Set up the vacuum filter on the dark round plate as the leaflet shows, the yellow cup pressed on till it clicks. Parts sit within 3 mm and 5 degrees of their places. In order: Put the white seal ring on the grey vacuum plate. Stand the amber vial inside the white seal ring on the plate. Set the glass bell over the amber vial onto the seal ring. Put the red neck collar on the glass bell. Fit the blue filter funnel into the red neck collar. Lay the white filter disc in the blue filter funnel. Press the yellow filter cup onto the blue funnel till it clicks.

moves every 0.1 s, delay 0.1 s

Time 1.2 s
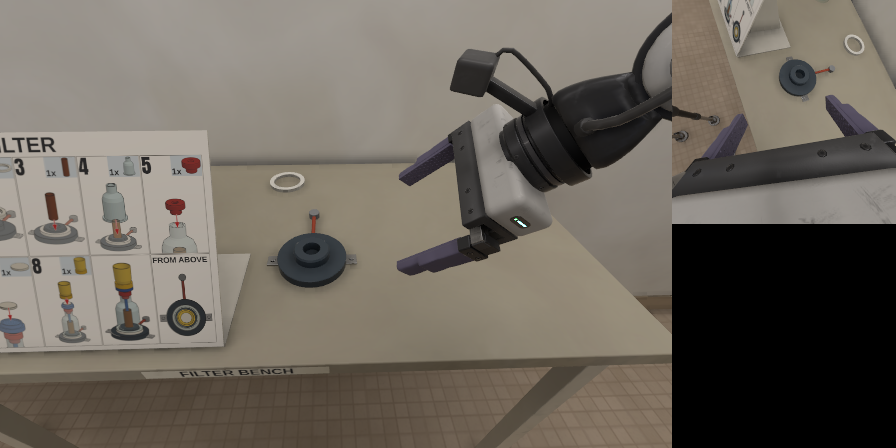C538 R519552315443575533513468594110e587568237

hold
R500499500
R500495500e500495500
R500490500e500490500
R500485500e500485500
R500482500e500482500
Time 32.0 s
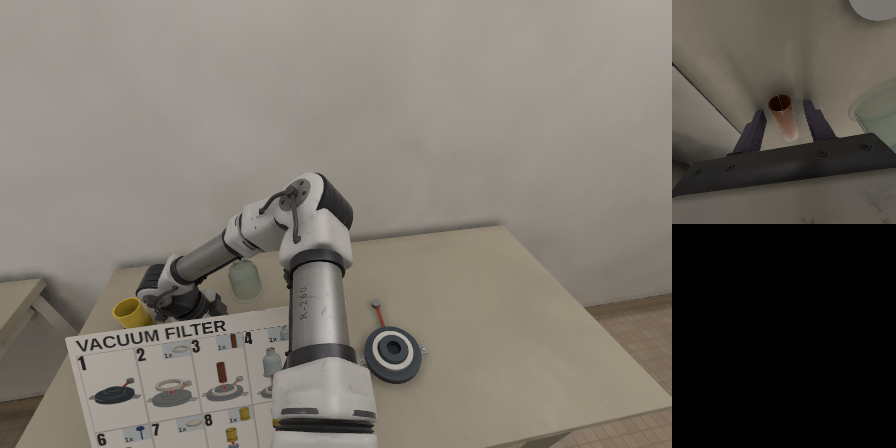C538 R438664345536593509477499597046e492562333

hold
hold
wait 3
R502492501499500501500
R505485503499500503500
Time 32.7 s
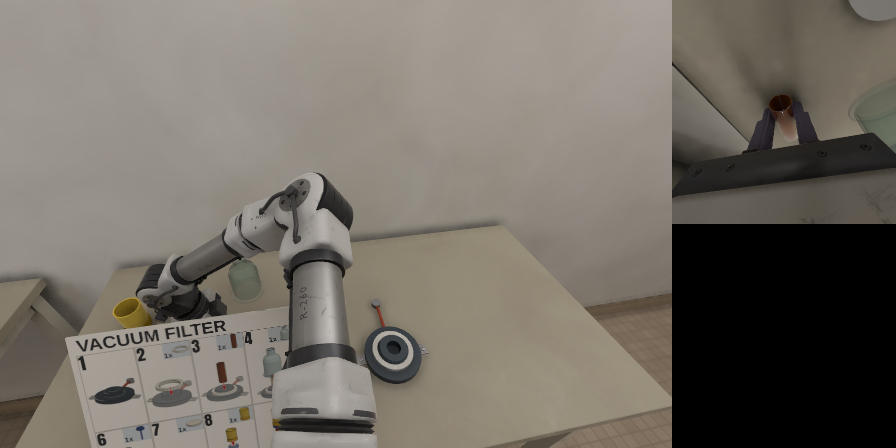C538 R438664345536593509477500597028e492562333

R513479507498501508500
R520480509497503512500
R526481511497504516500
R528483510496504518500
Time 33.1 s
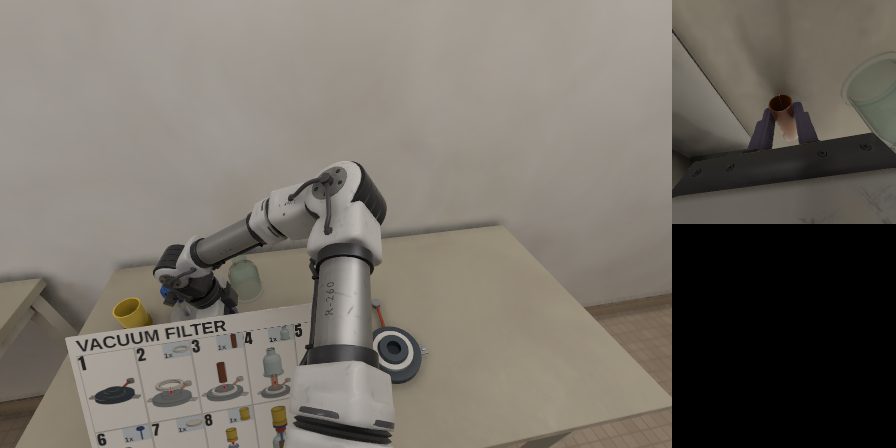C538 R442657348527596506479500598028e504557332

R529484507496503519500
R529485505496504520500
R529486503497504520500
R529487502497504519500
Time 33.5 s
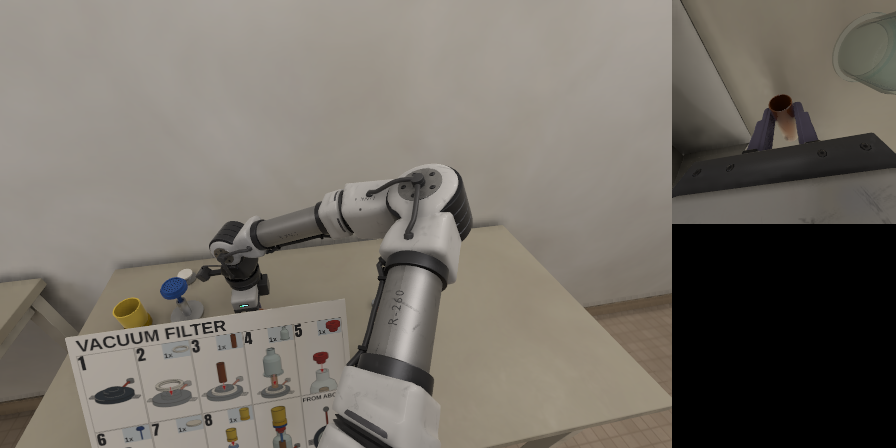C538 R455650351499600500485500599028e530554325

R529487501497504519500
R529488500497504519500
R530488499498504520500
R530489498498504520500
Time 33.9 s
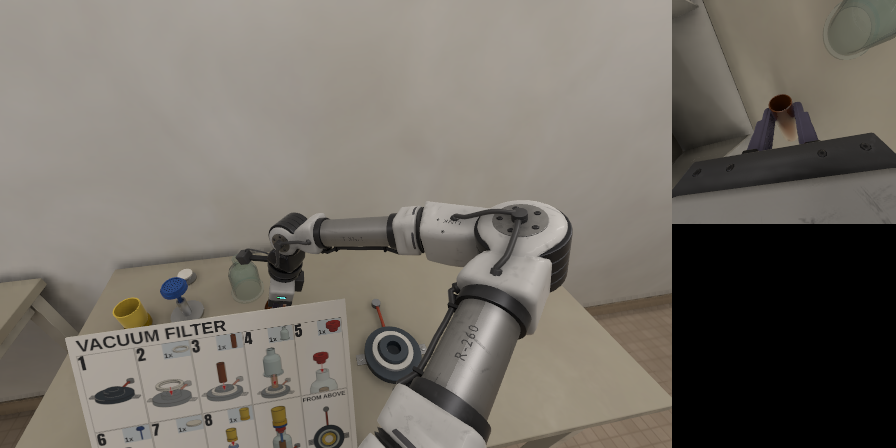C538 R466645351472596497490500599028e554559312

R531490497498504519500
R532490496498505519500
R533490495499505519500
R535491494499505519500
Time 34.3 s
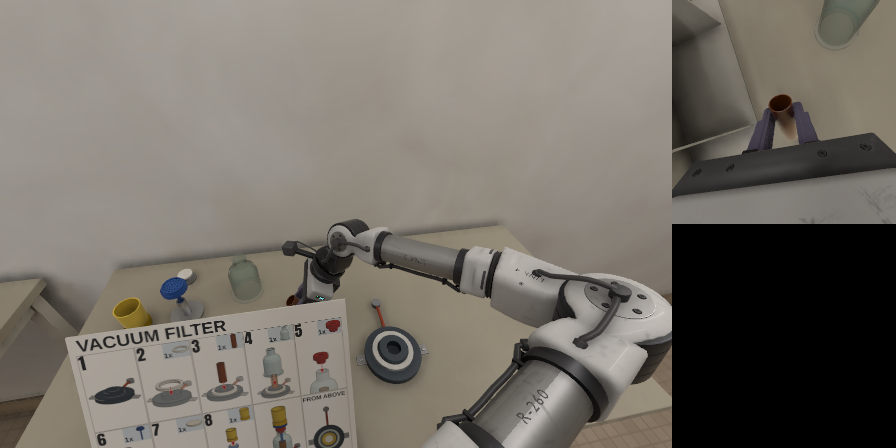C538 R479641350447585498496501600028e573571294

R536492494500505519500
R538493493500506519500
R541494491501506519500
R543495489501506519500
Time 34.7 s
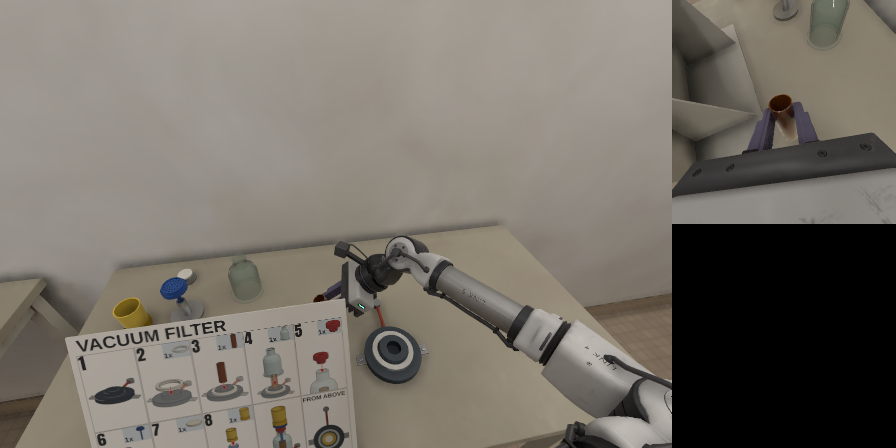C538 R493637347427568503504500600028e583587272

R547496487501507519500
R550497485501507517500
R552500484501507515500
R550503483502506512500
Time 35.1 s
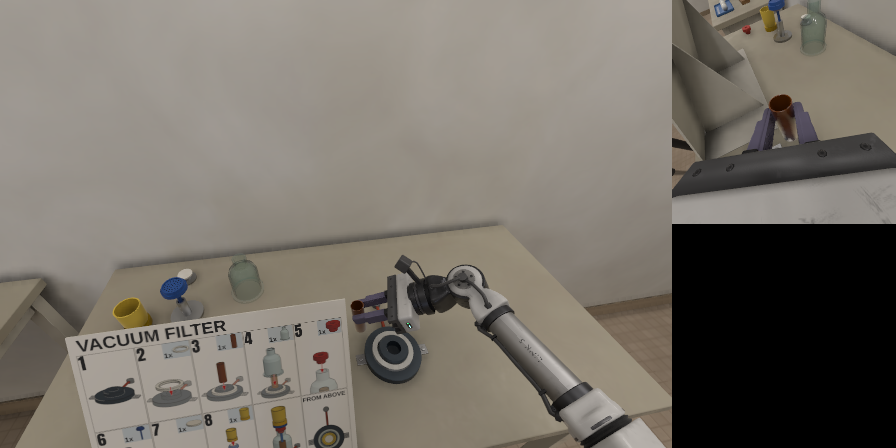C538 R513636342413548512514500599028e585603249

R544508485501506508500
R536512487501504505500
R522514492500502502500
R511514496500501501500
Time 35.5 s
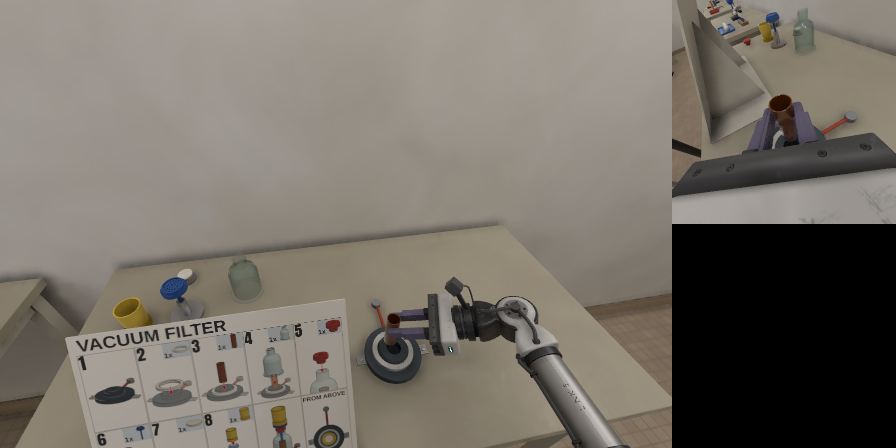C538 R530639336409538519521500598028e582611235

R503509499
hold
hold
R500502499
R500504499
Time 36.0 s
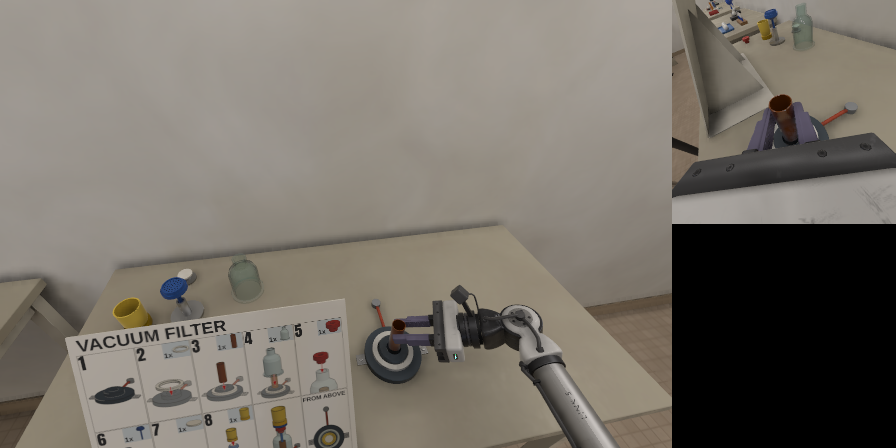C538 R531642336409537520521500598028e581613234

hold
R500502500
hold
hold
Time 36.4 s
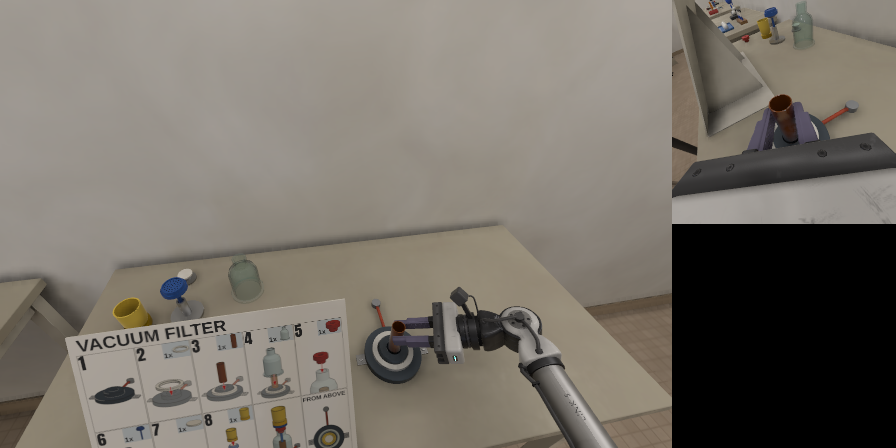C538 R531643335409538520521500598028e581614234

hold
R500501500
R499503500
R499505499
R500506499
R501507500
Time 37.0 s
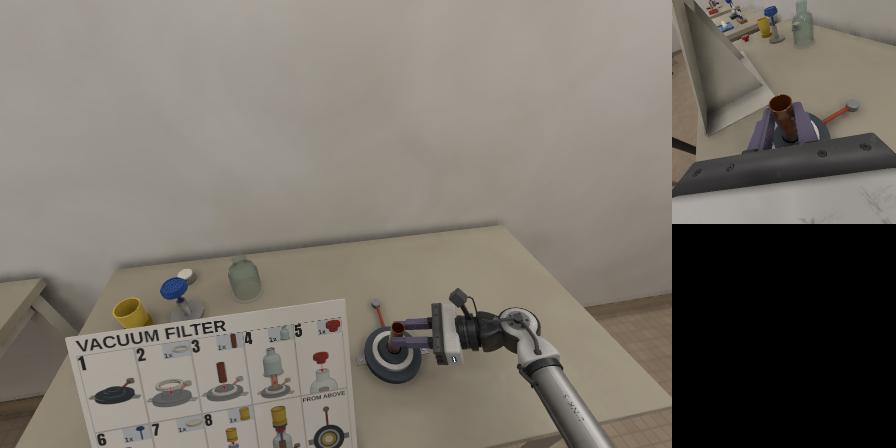C538 R531644335409538520521500598028e581614234

R500507500
R499506500
R500505500
R500505500
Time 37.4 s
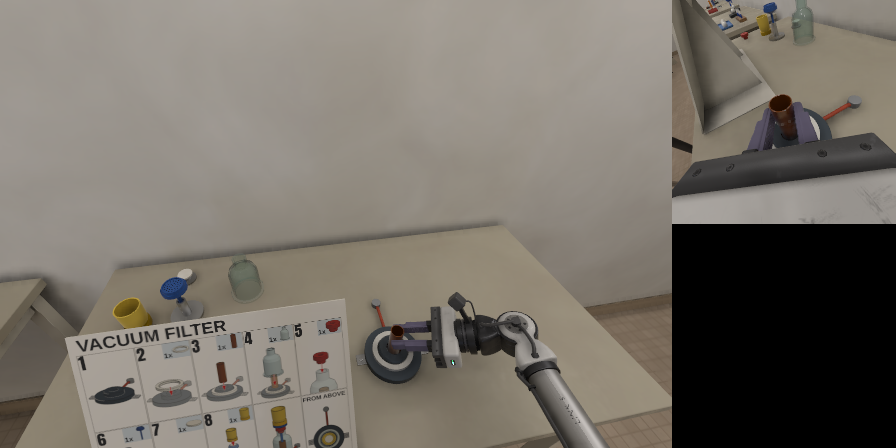C538 R531647335409538520521500598028e580615234

R500505500
hold
R500500500
hold
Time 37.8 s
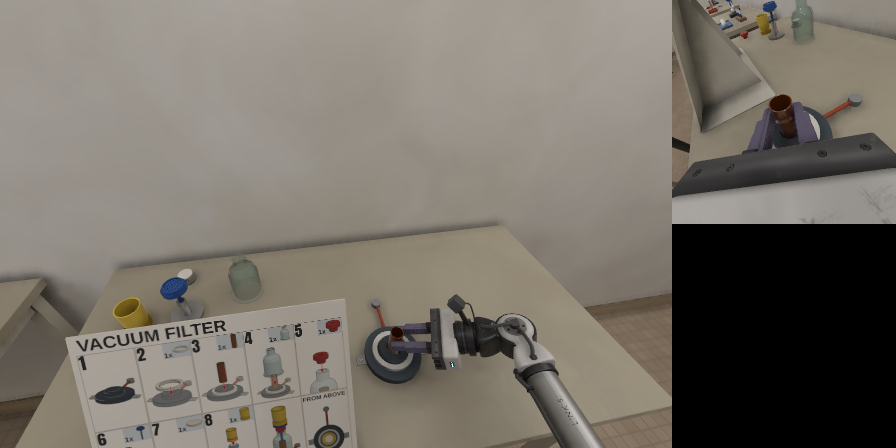C538 R531648335409537520521500598028e580616234

hold
hold
hold
hold
R500500500500500500527
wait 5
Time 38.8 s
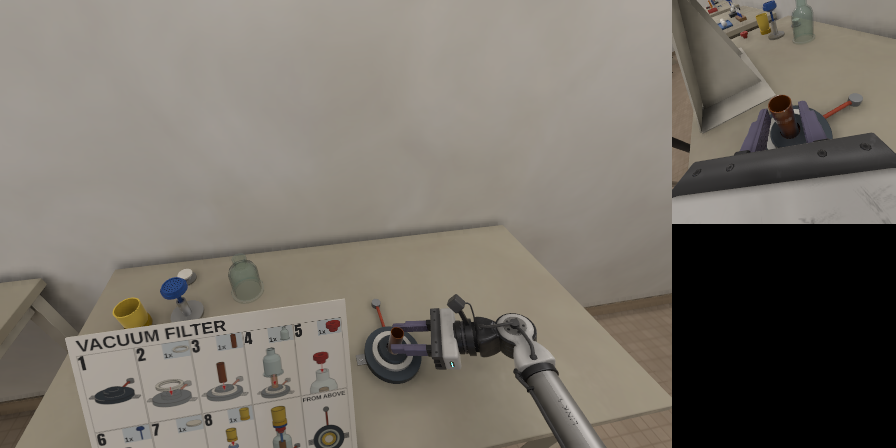C538 R531648335409537520521500598047e580616234

hold
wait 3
R494493501500500500540
R487484502500500500540
R477474505500499499540
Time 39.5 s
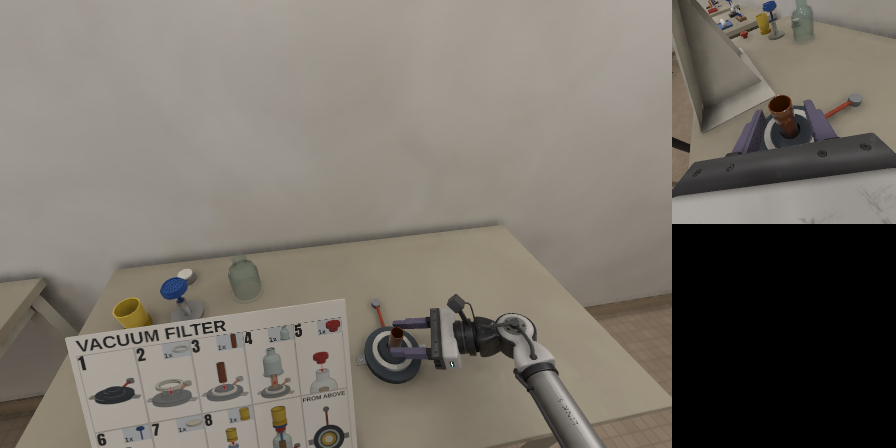C538 R530647335409537520521500598055e580616234

R469469508499498499540
R462468512499497499540
R457471515500496499539
R455477518500495498500
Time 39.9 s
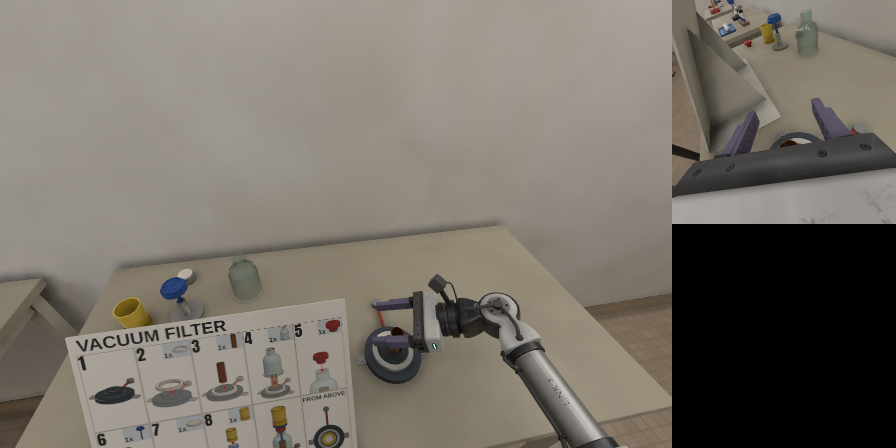C538 R519636338410539517519501598082e582611238

R454482522500495497500
R454487526500496497500
R453490528500496496500e498483552
R454494529499496496500
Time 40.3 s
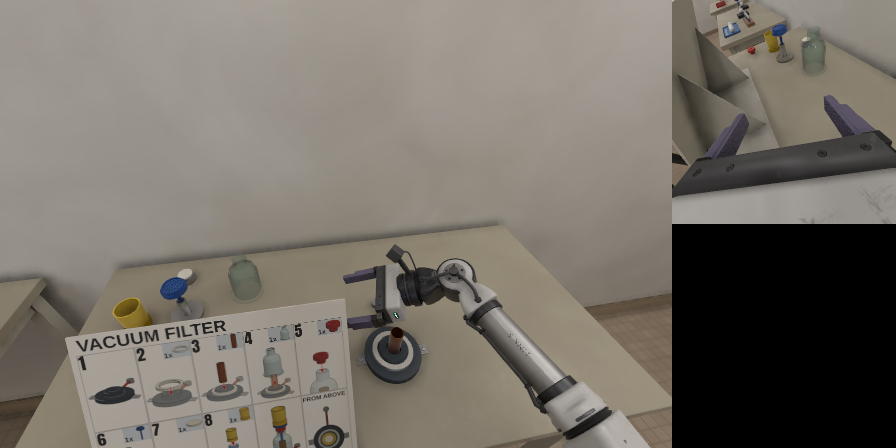C538 R500628347410542511512500599106e584606255

R454496530499497496500
R455498531500498496500
R455499532500499495500
R455501532500500495500
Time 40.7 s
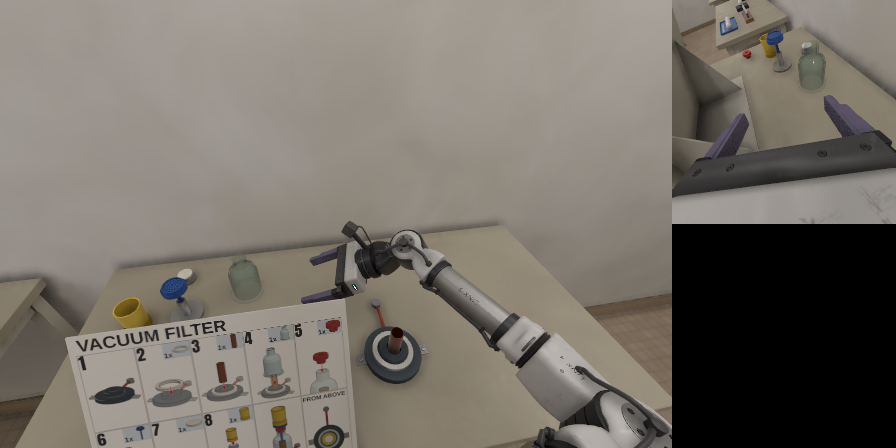C538 R482626358412548506507501600106e580600277

R455502532500500495500
R456503532500501495500
R457504532500501495500
R462507527500501496500
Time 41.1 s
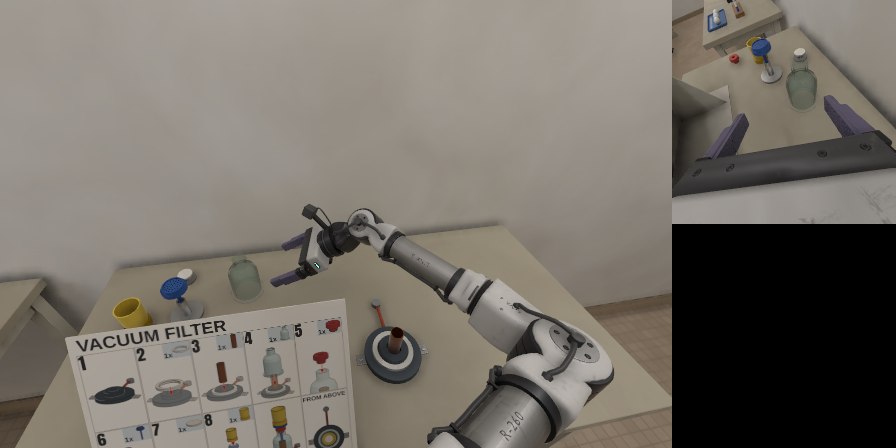C538 R464627371416554505507501600106e570594297

R468509521500501497500
R479510514
R488508507
R495506503
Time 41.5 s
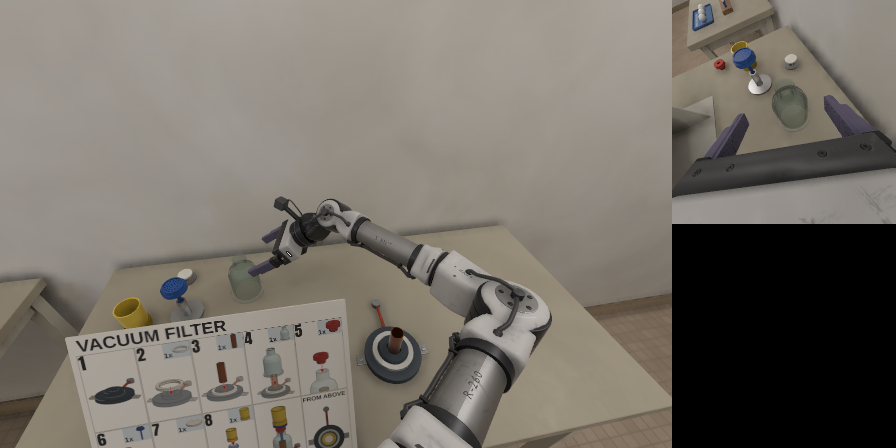C538 R450630380418557506507501600106e560592310

hold
hold
hold
R494509500
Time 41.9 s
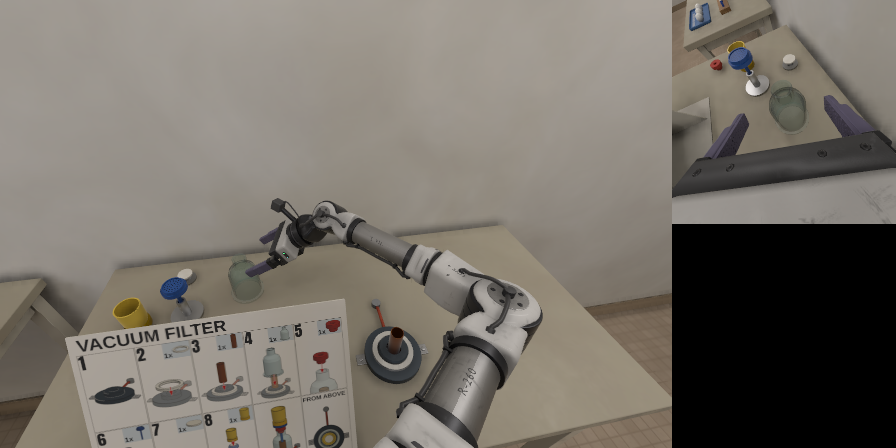C538 R449631381418557506508501600106e558593311

R488520501
R479533501
R474540503501501499500e482514512
R473541502e480516512
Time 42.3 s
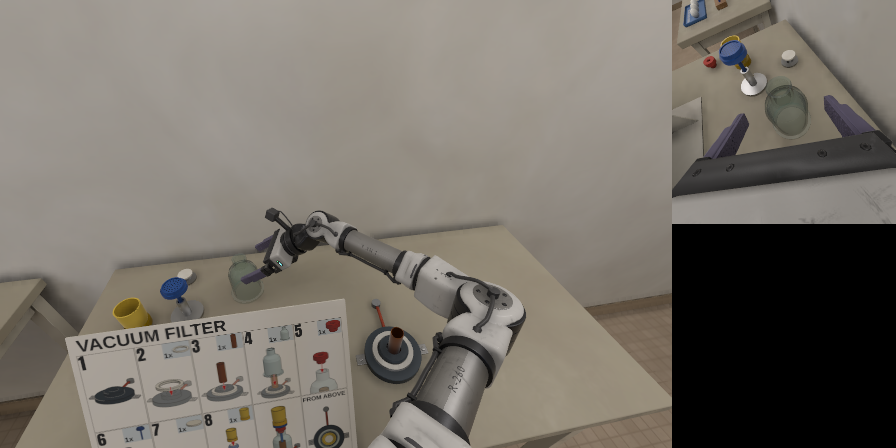C538 R443640381418557506508501600106e555596313

R478535502e482515510
R485525501e487513506
R490516501e491508504
R495507501e495504502
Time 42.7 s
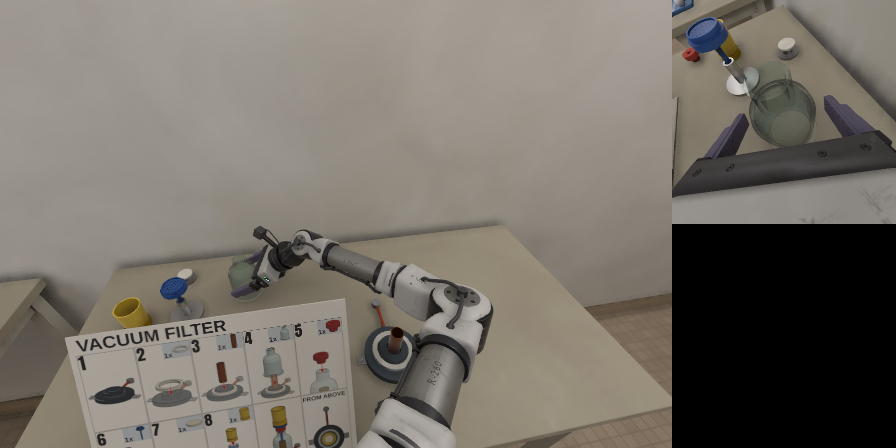C538 R435653382419558507509500600106e548602317

R497503500e498501501
Re499500501
R500500500
hold
hold
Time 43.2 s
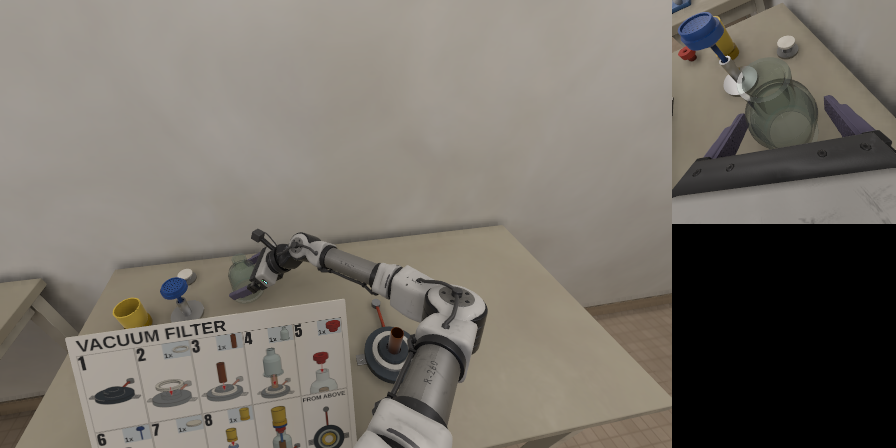C538 R434654382419558507509500600106e547603317

R500500500500500500467
hold
hold
hold
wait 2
